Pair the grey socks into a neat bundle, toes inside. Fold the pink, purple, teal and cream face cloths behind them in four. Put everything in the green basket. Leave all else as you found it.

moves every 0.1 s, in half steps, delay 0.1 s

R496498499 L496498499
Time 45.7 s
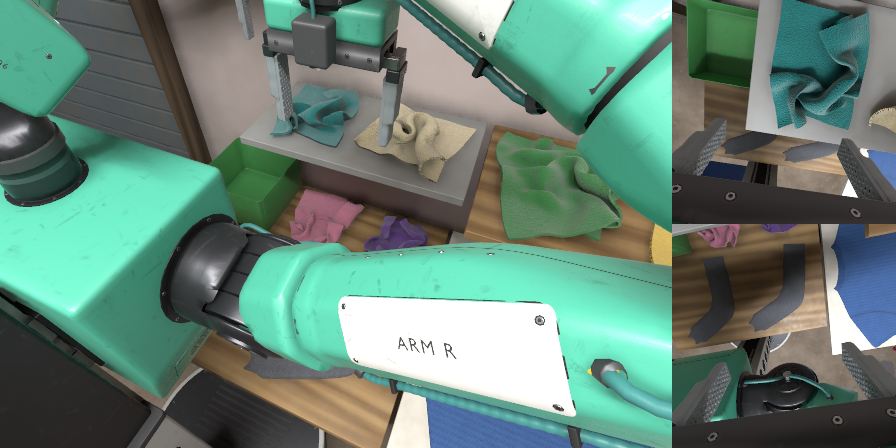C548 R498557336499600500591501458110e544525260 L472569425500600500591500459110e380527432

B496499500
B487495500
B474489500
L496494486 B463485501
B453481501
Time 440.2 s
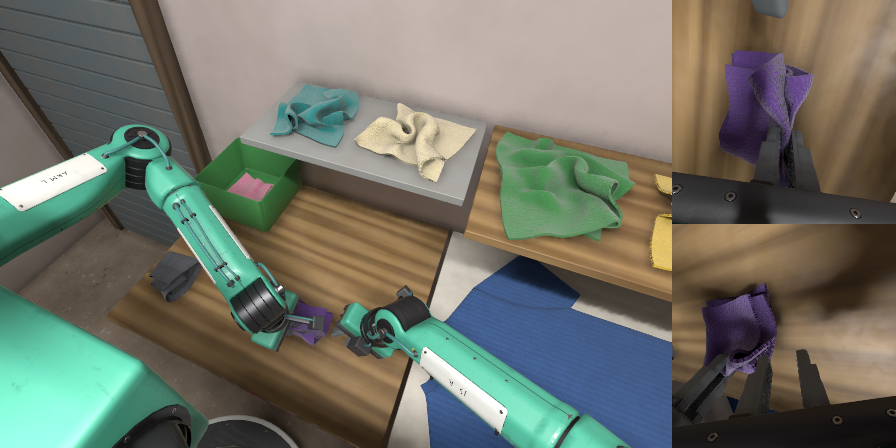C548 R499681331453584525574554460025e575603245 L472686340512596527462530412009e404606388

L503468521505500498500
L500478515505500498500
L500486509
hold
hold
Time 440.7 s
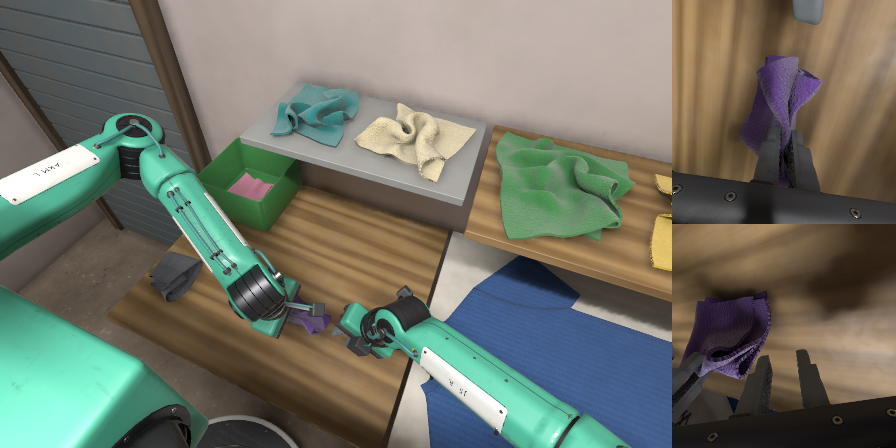C548 R499681331453584525574554460025e575603245 L473680344514594531462534414009e403601390

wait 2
L497498499
hold
L498494501
L497490503e499486503
L498480510
L498470516
L495460522
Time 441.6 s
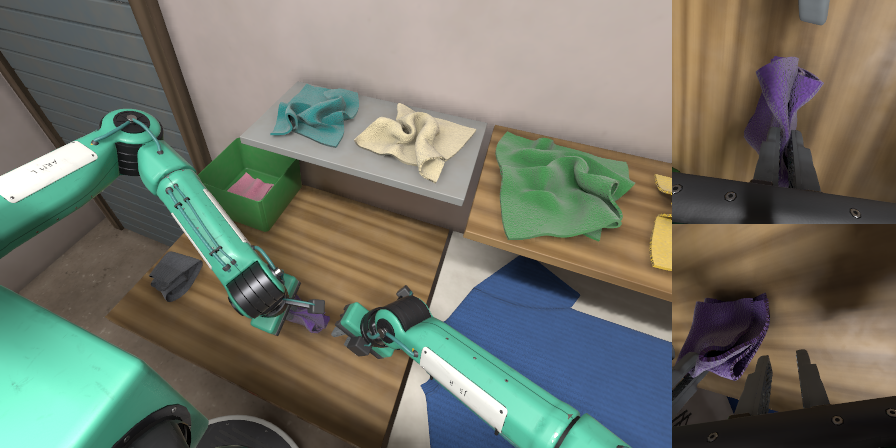C548 R499681331453584525574554460025e575603245 L473678345514594531462534414009e403598390

L489452529502502499500
L484448533
L481450535
L479452536
L475454538503502501500
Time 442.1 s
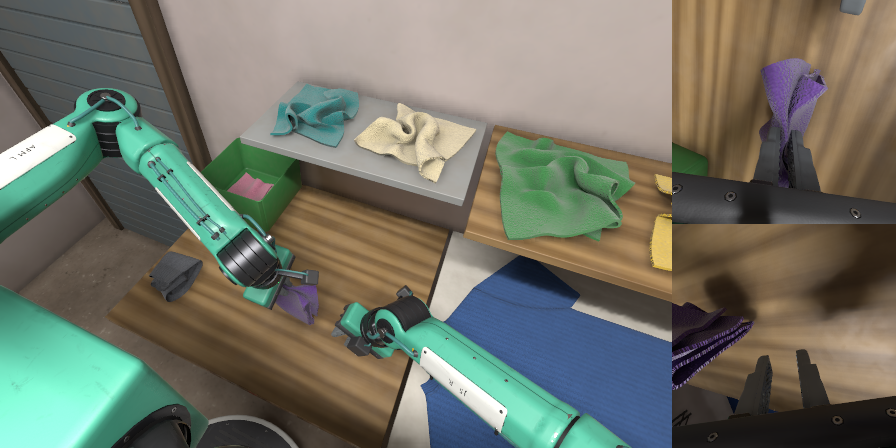C548 R499681331453584525574554460025e575603245 L471666353514594531462534414009e394590394

L468454541
L458458543502500499500e440464512
L447458548
L440458551502500499500
L434458554504500498500
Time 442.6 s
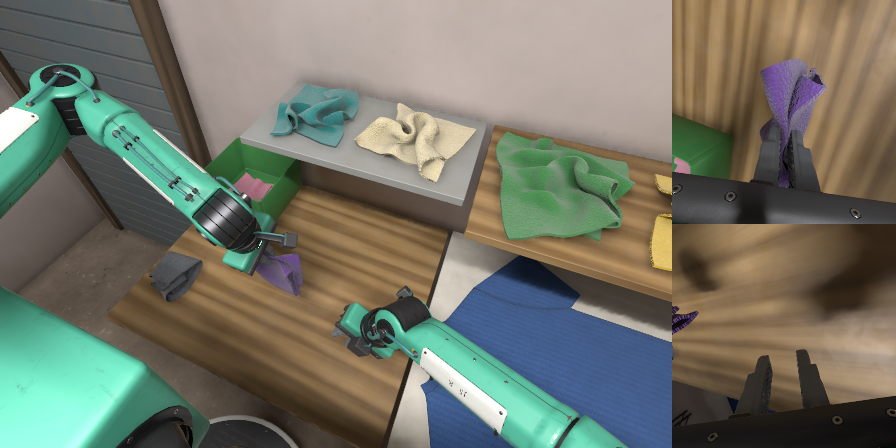C548 R499681331453584525574554460025e575604245 L461654365514594532461535415009e378580398

L428462555
L427462557e397474496
L431464560503500501500e404476491
L435466560504500498500e407482485
L440468560
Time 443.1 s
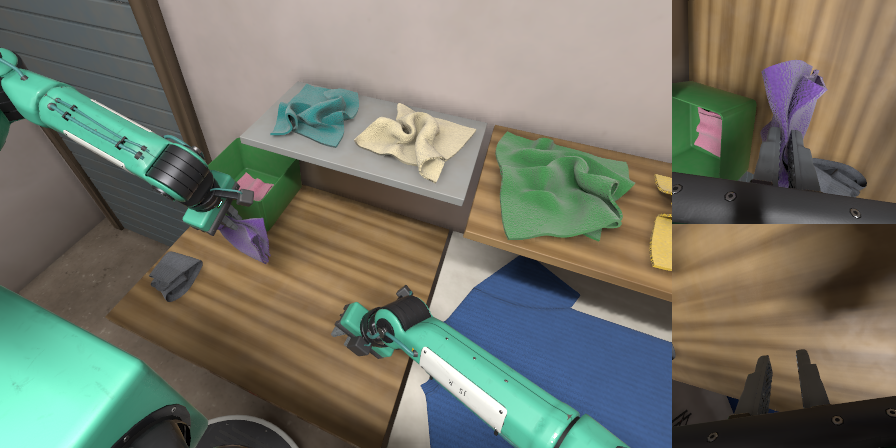C548 R499681331453584525574554460025e575603245 L442643381515593533461536415009e350573398

L445468562
L449468567504500500500
L452468574506498499500
L455468580505498498500
L459470584e451494478
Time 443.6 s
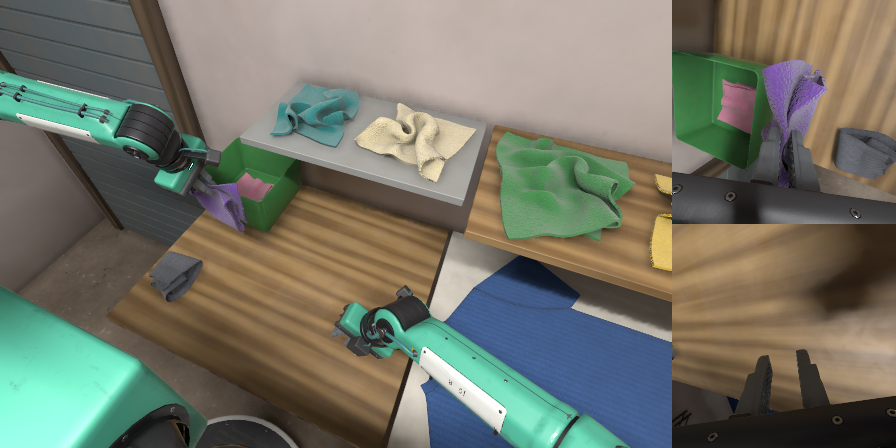C548 R499681331453584525574554460025e575603245 L428635400516592535462539416009e328572392

L466472584504500498500
L475478581505500498500
L491484577505500498500
L504492571
L516498570505500498500
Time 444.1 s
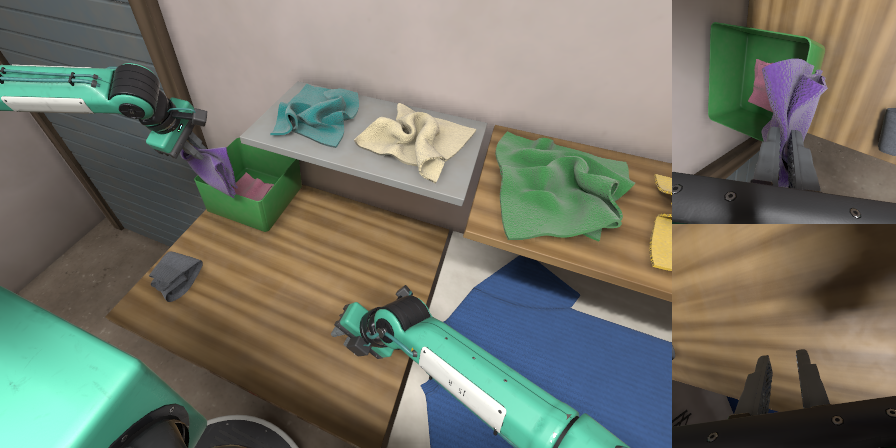C548 R499681332453585525575553460025e575603245 L420629423517591538463542417009e319572388

L522502569e533504516
L523504571505500498500e538498516
L525506570
L526508567505500498500
L524510564
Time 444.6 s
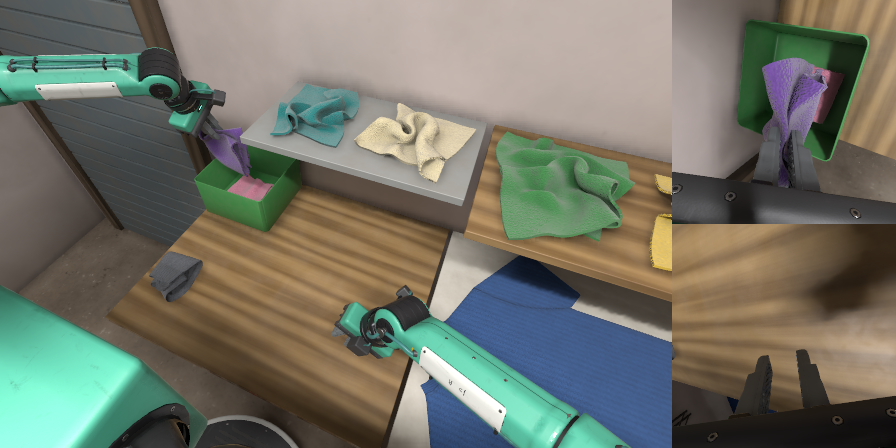C548 R499681332453585525575553460025e575603245 L426630442518590540463544418009e327572392

L522512558505500498500
L520514550
L518516540504500498500
L518518534504500498500
L515522533504500498500
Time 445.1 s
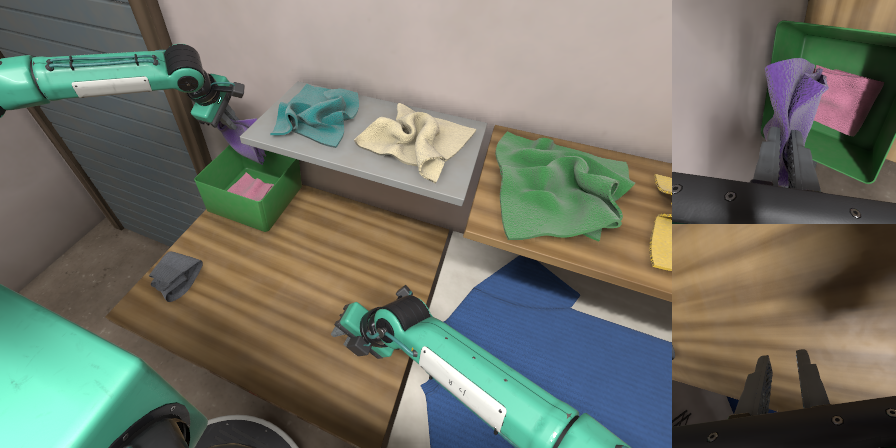C548 R499681332453585525575553460025e575603245 L432634458519589542463546419009e337576396

L514524531504500498500e530514508
L513530529504500498500e529510506
L512532525504500498500e527514505
L508534523504500498500e525522506
L506532517
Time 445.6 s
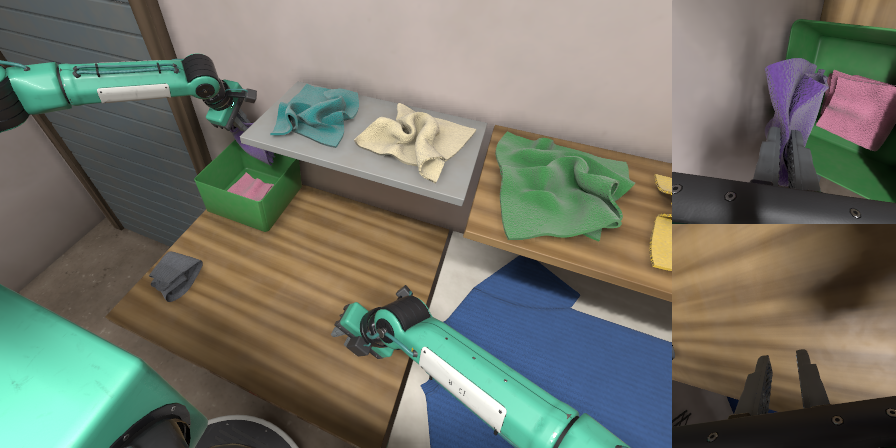C548 R499681332453585525575553460025e575603245 L436643467520587544464548420009e344580398

L503532512
L503524507504500498500
L502516504
L500506500
L499500498
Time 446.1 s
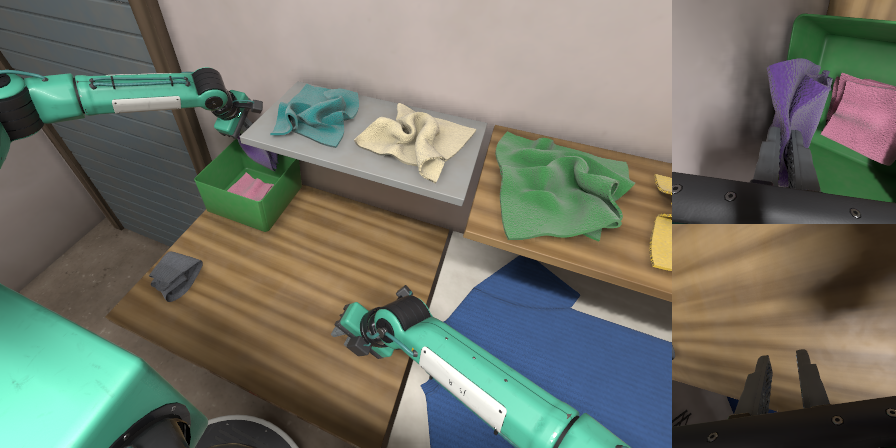C548 R499681332453585525574553460025e575603245 L438651470520587546464550421009e347584398

hold
hold
hold
hold
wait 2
L497502497
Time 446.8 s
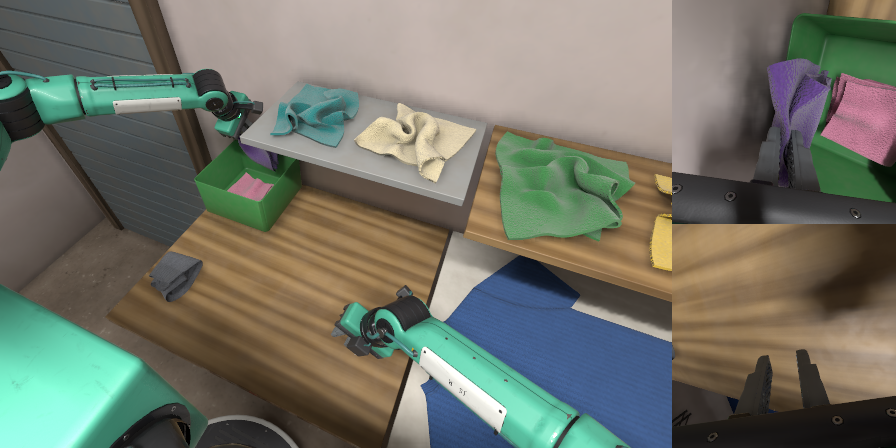C548 R499681332453585525574553460025e575603245 L438651470521586546464550421009e347585398

L496506495
L495516494
L494524492
L492530488
L491532484500498500500
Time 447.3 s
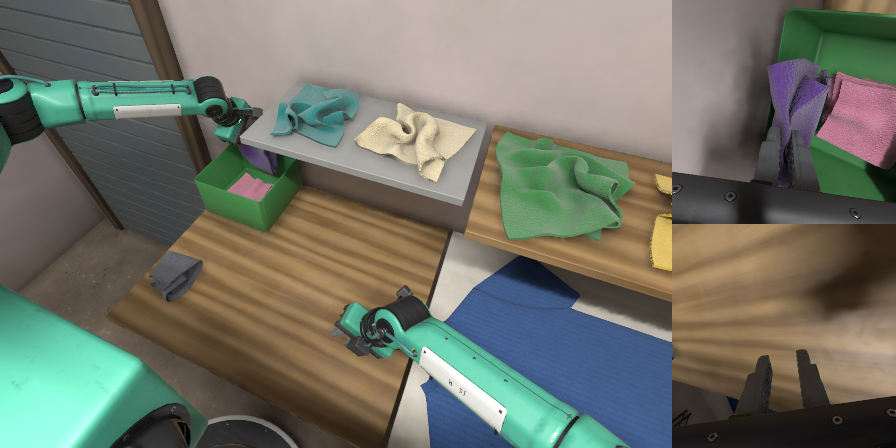C548 R499681332453585525574553460025e575603245 L437656469521586546464550421009e347586398

L489530481498498501500
L487530477496500502500
L487530475495500502500
L486528474492500501500
L484528470491500504500e497504499
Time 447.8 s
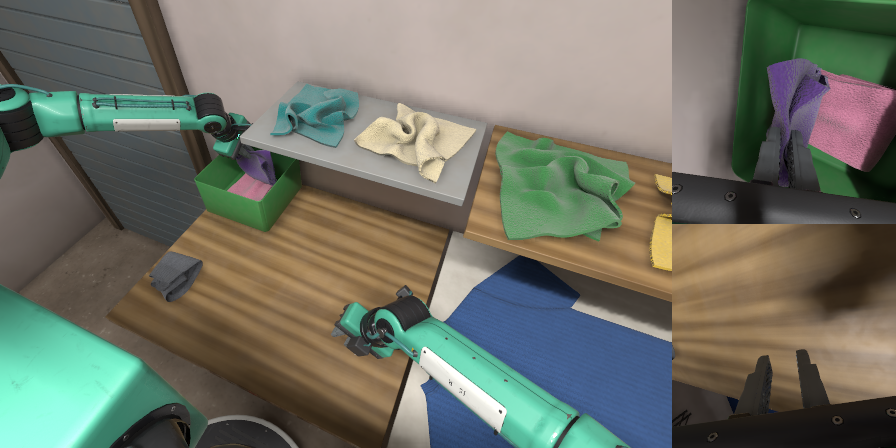C548 R499681332453585525574553460025e575603245 L434665464519588543464547419009e344590398

L485528467487500506500
L487524466485500507500
L485524467484500507500
L484522470484500507500
L487520471482500508500
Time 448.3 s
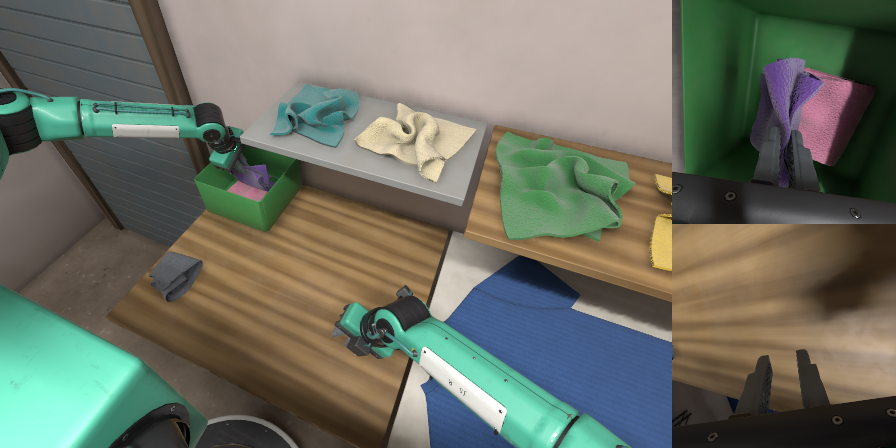C548 R499681331453585525574553460025e575603245 L430672455514594531462534414009e343591398

L488520473482500508500
L488520474481500506500
L488524474481500506500
L489526476482500508500
L490526478484500507500
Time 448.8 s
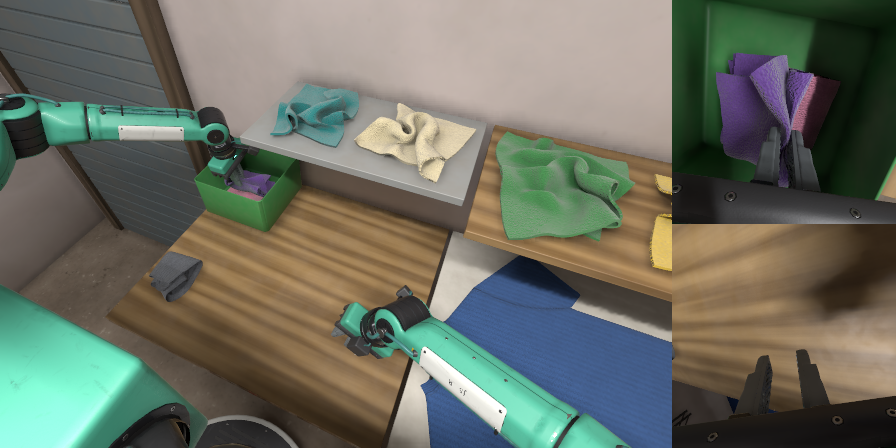C548 R499681332453585525574553460025e575603245 L427679448507599515460516410008e345594398

L492522482485500507500e521510502
L494516487489500505500e518506501
L495508494493500503500
L496504495
hold
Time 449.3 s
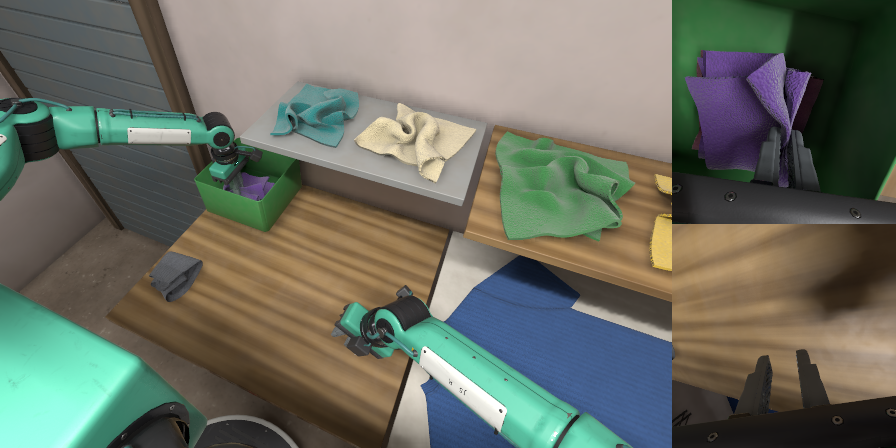C548 R499681332453585525574553460025e575603245 L426684445502600504459505409008e349597398

hold
L499498498502500499510
L500498500502500499519
hold
L499498498500500500508
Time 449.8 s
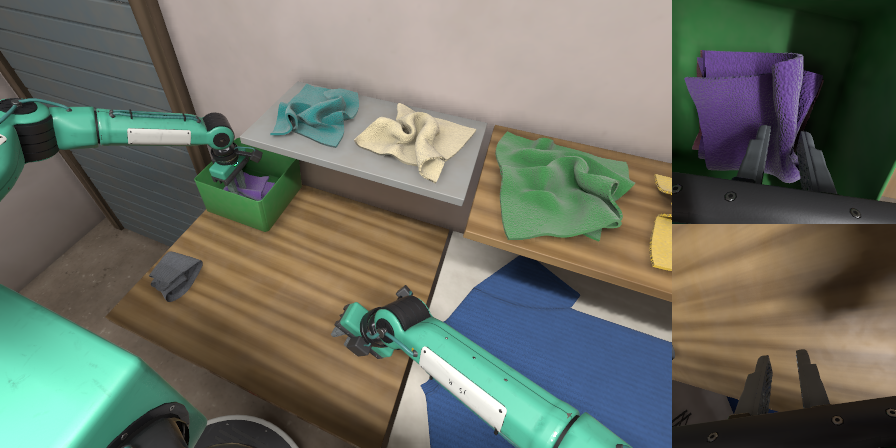C548 R499681331453585525574553460025e575603245 L426684445502600505459506409027e348597398

L499496498
L500494500500500500506
L498494501
L497494499
hold
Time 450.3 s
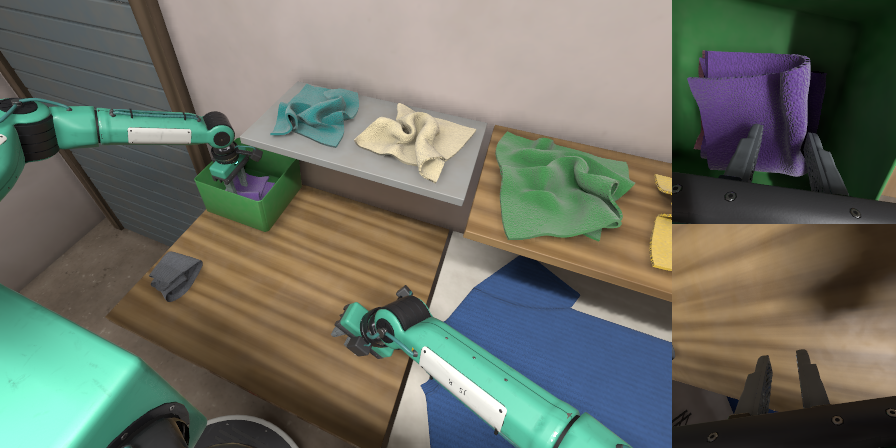C548 R499681332453584525574553460025e575603245 L426683446502600505459506409041e349597398

hold
hold
L499498498500500500503
L499494498
L498490496
L497482497
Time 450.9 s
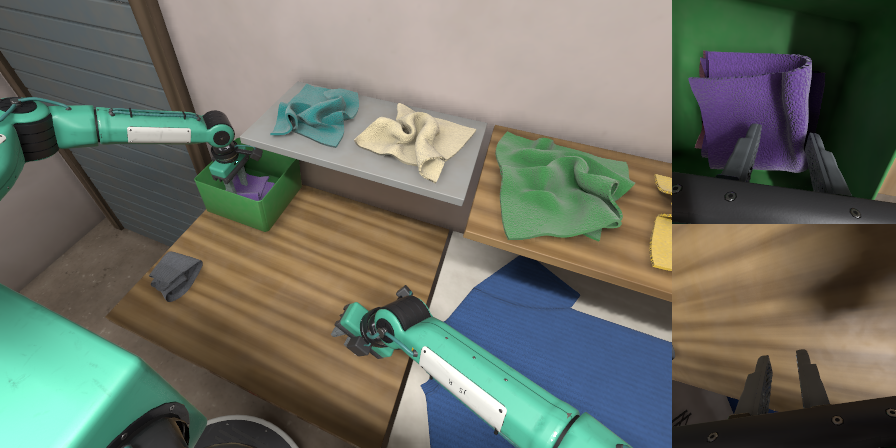C548 R499681332453585525574553460025e575603245 L426682445502600505459506409044e349596398

L497472497500502500500
L498462495
L498454495
L499448498502500499497e499472503
L501448497505500498500
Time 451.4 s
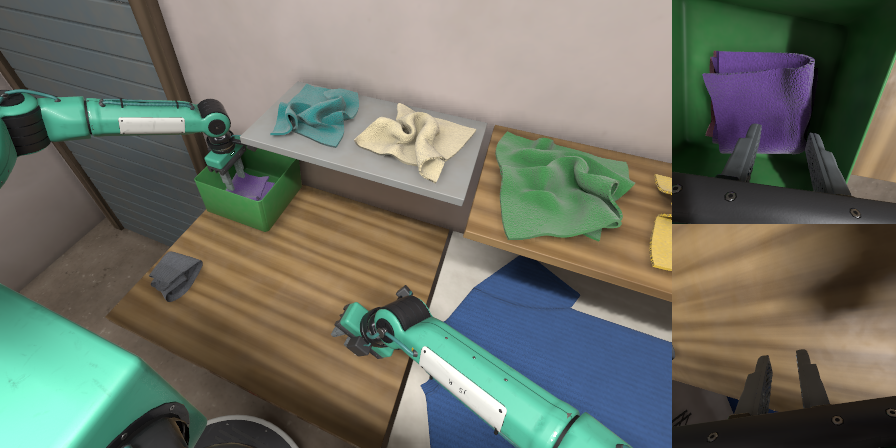C548 R499681332453585525574553460025e575603245 L426673445502600505458506409044e346593398

L504448498505500498500
L508448499505500498500
L510454498505500498500
L508458499505500498500
L506468499504500498500
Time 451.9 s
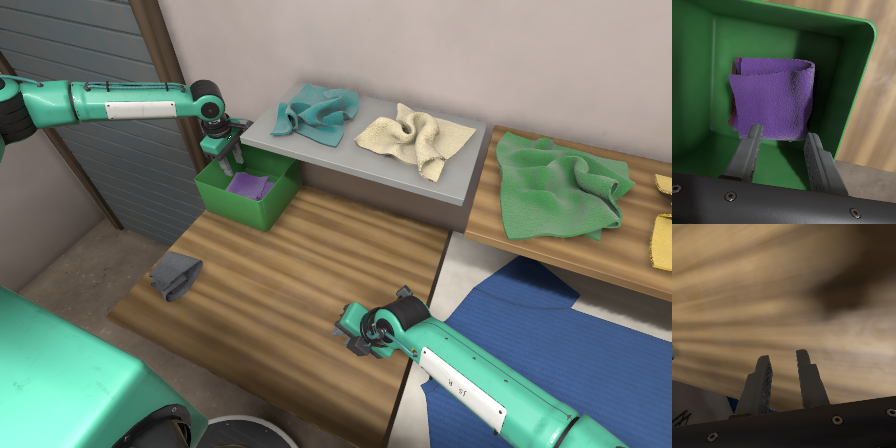C548 R499681332453585525574553460025e575603245 L428660445505599511459512410041e344586398

L505478498504500498500
L504488498
hold
hold
hold
R499494498499504498500 L497494497
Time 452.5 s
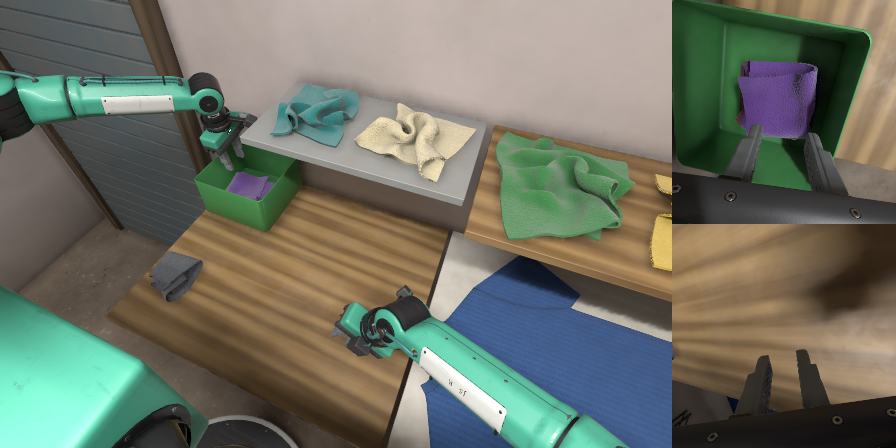C548 R499681332453585525574553460025e575604245 L429656445506599513459514410041e343584398

R502488499497508497500 L496490495500500500497
R506480499496514495500 L496480495
R507472501495518494503 L496472495500498500500
R511462504492524493500 L496464491e499478498
R513454505491528491500 L495460489500498500500
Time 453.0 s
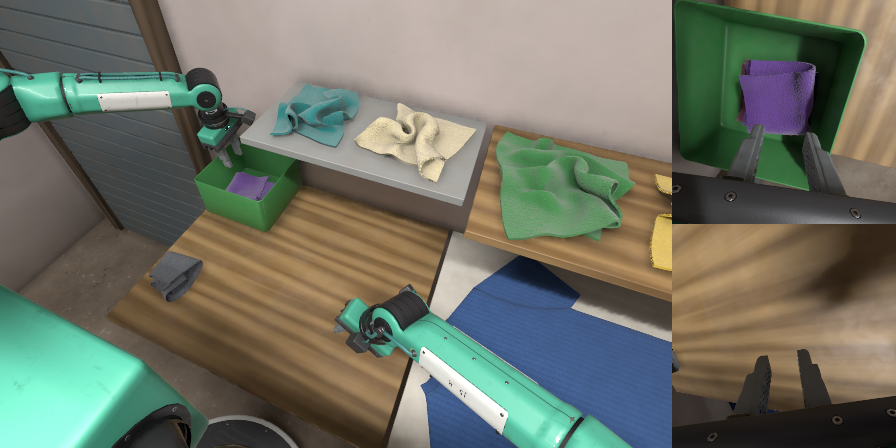C548 R500677332458587527572549451028e575602244 L429652444506599513459514410038e342582397

R512450508491530489500 L493456490500498500500
R510450508491530489500e503478521 L493454490500498500500
R509446511491528491500 L493452490500498500500
R512444512491530491503 L493450490500498500500
R509444511491530491500 L494452487
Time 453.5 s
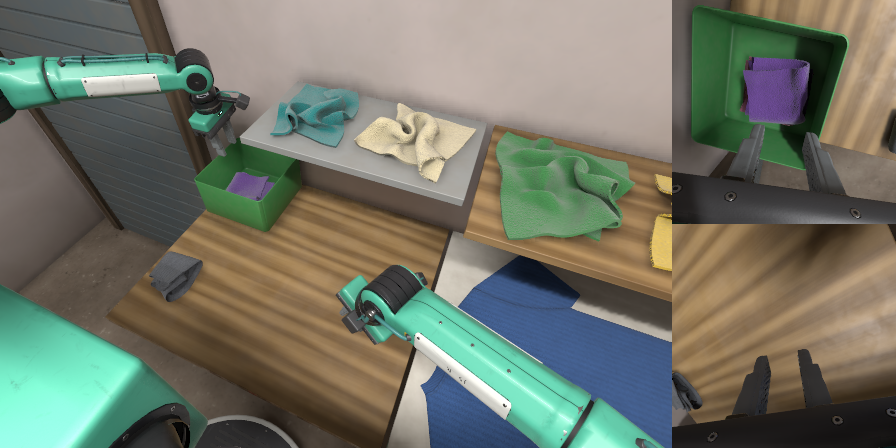C548 R504664334475593528559538429028e576597247 L428640442505599513461514409038e340575396

R508440512491530491504 L493448485498498501500
R508438514491530495500 L495444485498496501500
R508434518495530498500 L497442484500496500500
R507430521495532498500 L500438480500496500500
R505426522495532498504e497468543 L503434477498496501500e506468495
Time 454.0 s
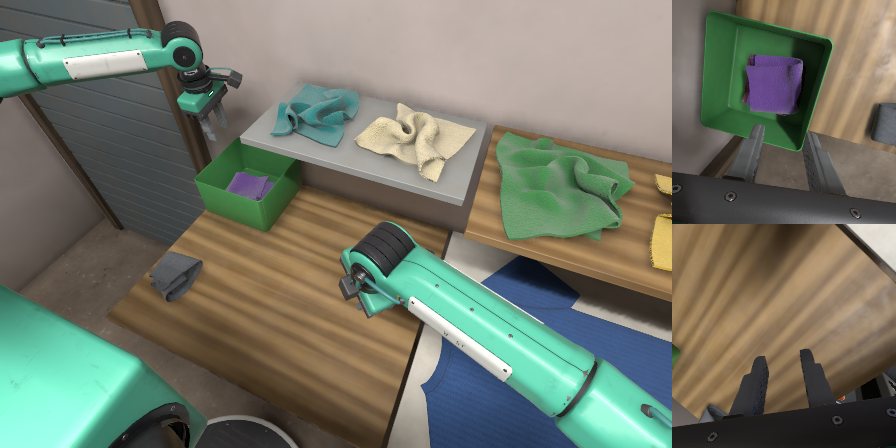C548 R507648338488596526538528412032e576592254 L427626439505599513464514408038e338570395

R506426524493532499500e496464544 L506436475498496501500e511466495
R506424528493532499500e493464547 L510438474498496501500e514470496
R507424530495532498500 L513442475498496501500
R507426530495532498500 L514446474500496500500
R507424534495532498500 L524452470500494500500
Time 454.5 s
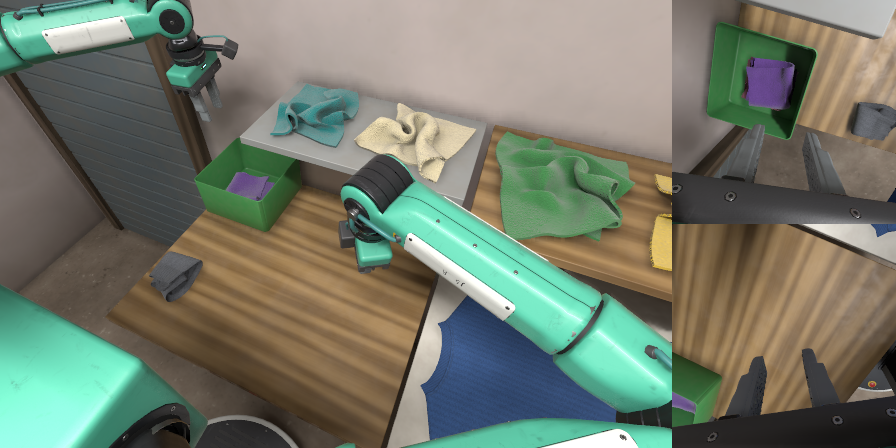C548 R509627345497598522509522403036e574582266 L429609433504599512467512406038e340561394

R507422539494530501503 L533458465498492501500
R508422542494530501500 L548462461498492501500
R508424547494532501500e478456554 L559464456498492501500e557472500
R510436550496532500500e476458553 L563472456498492501500e561474499
R510450550496528500500 L561482461497492499500e562484501
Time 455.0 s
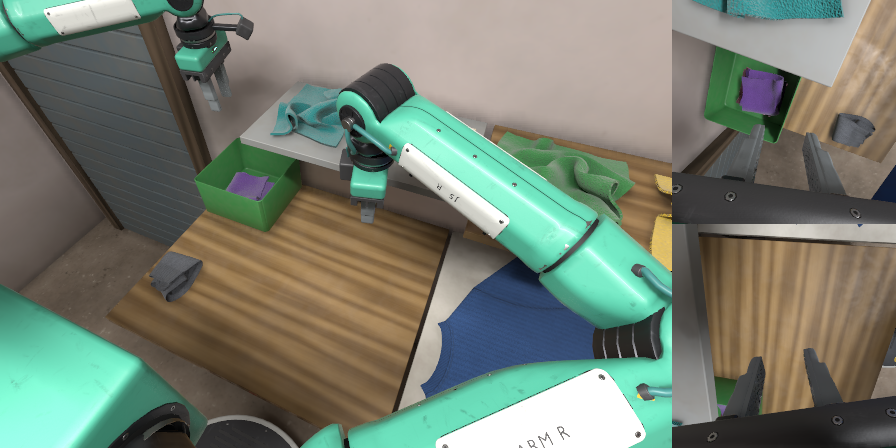C548 R511606357503599515480516403039e570572279 L441598423503599511474511404038e349555393

R510466550496520502500 L559490466499494498500e560494501
R511478552498512501500 L555496471500496500500e559494500
R512486551497508499500 L551504472500496500500e555498499
R512486551497508499500 L551506472500496500500e552500498
R512490545500506500500 L543508478499496498500e546504499
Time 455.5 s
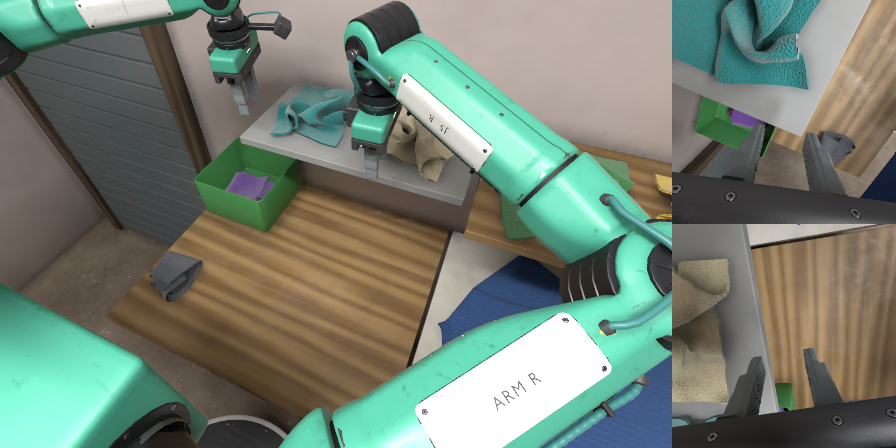C548 R515598372505599510463511408039e564566291 L457596414502599510479510403038e364551393

R511494539500504500500 L536510482e539502498
R508496527500504500500 L524510485500498500500e529508500
R502496514 L511504491e518506501
R498498505 L504502494
R498498501500500500500
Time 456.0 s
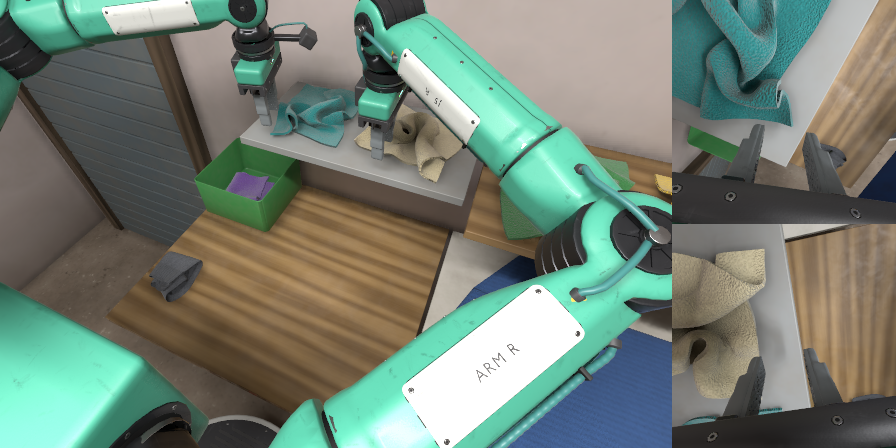C548 R518596381504599509459510409039e560565297 L466599410501599510482510402038e373551392

hold
L497498499
hold
L497500499500498500500
L499502498500494500500
L500506500502492499500
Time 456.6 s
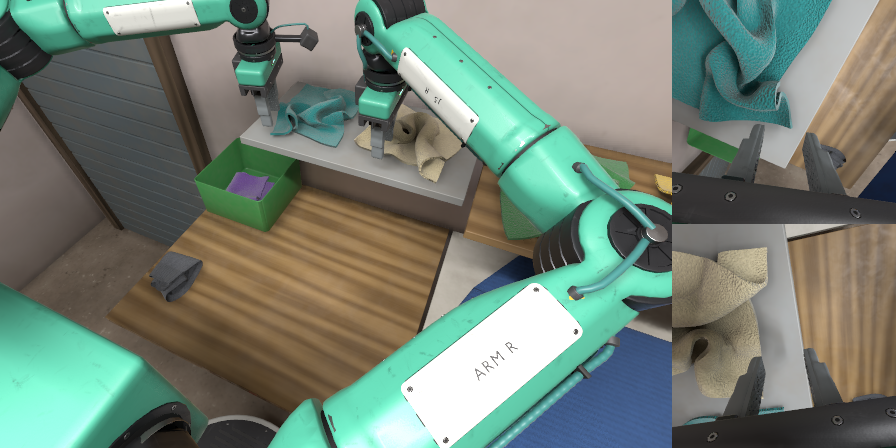C548 R518596382504599509459510409039e560565298 L466599410501599510482510402038e373551392

L501510502502490499500
L501514502499484498500
L503516501499482498500
L501518502500488500500
L499518503500492500500
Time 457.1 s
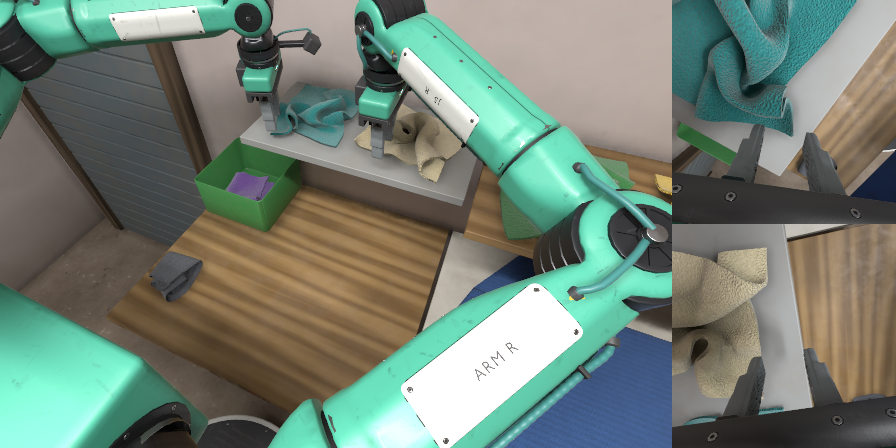C548 R518596382504599509459510409039e560565298 L467602411501599510495510401038e374553393

L498516501
L498512501
L497508499
L499504498
hold
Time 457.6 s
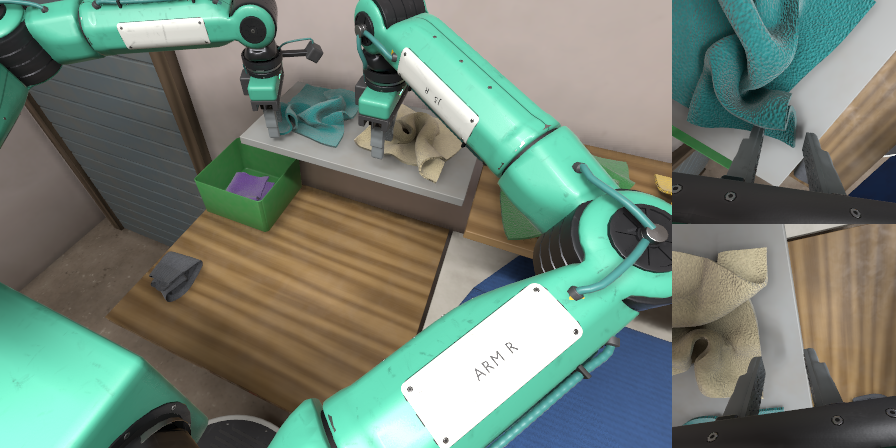C548 R518596382504599509459510409039e560565298 L468607412501599510498510401038e375555394

hold
hold
L497500499
L497502499
L497504499
L497504499
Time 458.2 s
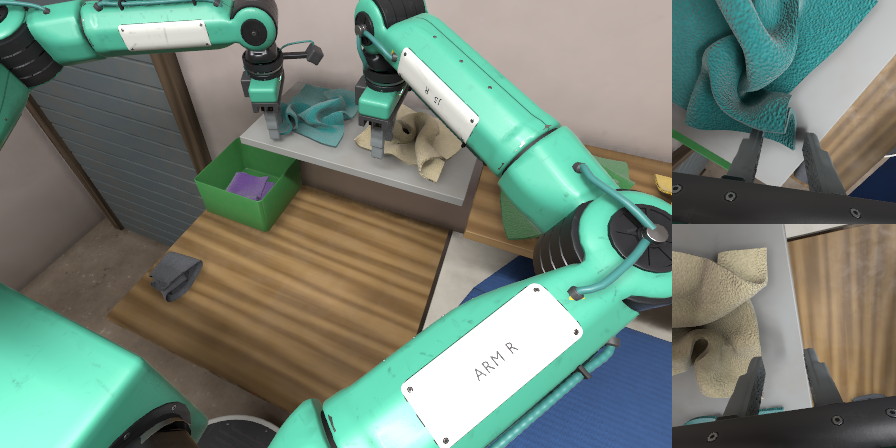C548 R518596382504599509459510409039e560565298 L468608412501599510498510401038e375555394

L497504499
L497504499
L497504499
L497504499
L497504499
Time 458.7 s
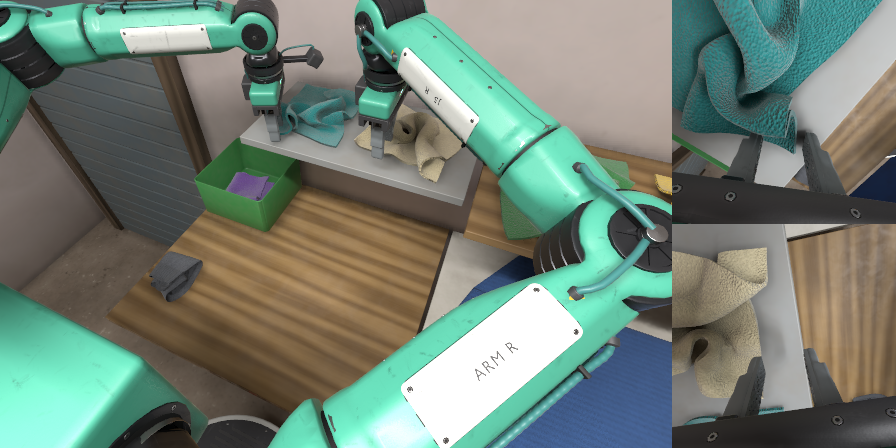C548 R518596382504599509459510409039e560565298 L468609412501599510498510401038e375556394

L497504499
L497506499
L497506499
hold
hold
hold
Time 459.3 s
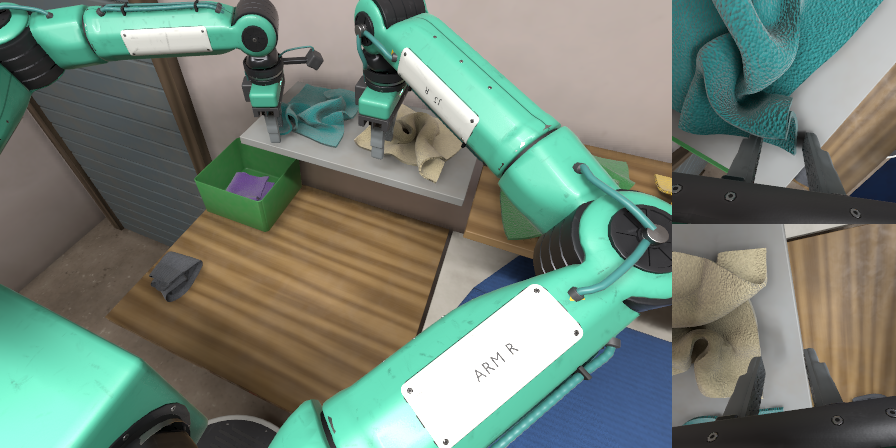C548 R518596382504599509459510409039e560565298 L468610412501599510498510401038e375557394

hold
hold
hold
L497504499502500499494
hold
hold
hold
L497506499
hold
L497504499
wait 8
L497506499
hold
L497504499
hold
hold
hold
hold
L497506499
hold
L497504499
hold
hold
hold
hold
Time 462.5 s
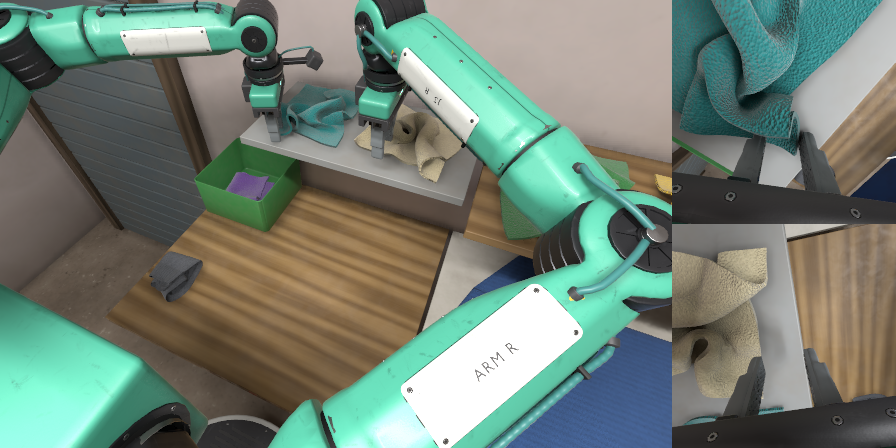C548 R518596382504599509459510409039e560565298 L468610412501599511498511401032e374557394

L497506499
hold
hold
L497504499
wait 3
L497506499
hold
L497504499
hold
hold
L497506499
hold
L497504499
hold
hold
L497506499
hold
L497504499
hold
L497506499501500502493
hold
L498504501500500500500
L498504501
